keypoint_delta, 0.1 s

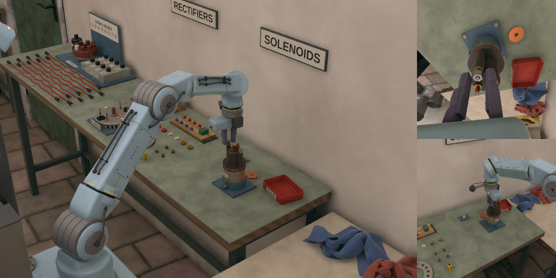R 67 914 1666, 0 100 0, 86 0 51, 22. Camera 1080, 0 48 88, 100 1 0

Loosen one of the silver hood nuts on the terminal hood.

R501500495494501519506500481
